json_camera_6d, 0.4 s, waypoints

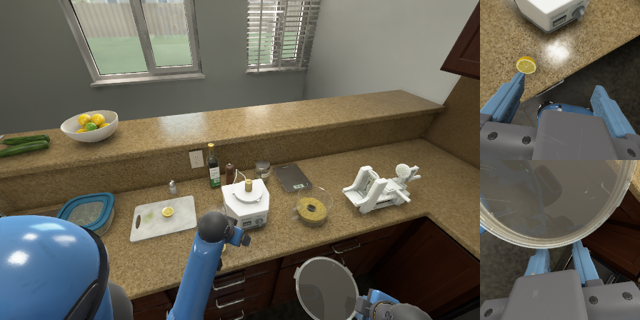R 335 406 550, 14 48 86, 48 -80 37, 33. L -21 260 694, 19 43 88, 91 25 -32, 94. Base. Head 25 38. Camera 1767, 0 -79 -62
{"right": {"position": [0.335, 0.406, 0.550], "rotation": [-0.866, -0.363, 0.344, 0.480, -0.797, 0.367], "gripper": 0.033}, "left": {"position": [-0.021, 0.260, 0.694], "rotation": [0.360, -0.867, 0.344, 0.913, 0.251, -0.322], "gripper": 0.094}, "base": [0.000, 0.000, 0.000], "head": [0.437, 0.663]}

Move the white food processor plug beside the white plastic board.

{"right": {"position": [0.335, 0.406, 0.549], "rotation": [-0.866, -0.365, 0.343, 0.481, -0.797, 0.366], "gripper": 0.002}, "left": {"position": [-0.022, 0.260, 0.694], "rotation": [0.360, -0.867, 0.344, 0.913, 0.251, -0.322], "gripper": 0.094}, "base": [0.053, -0.016, 0.051], "head": [0.435, 0.663]}
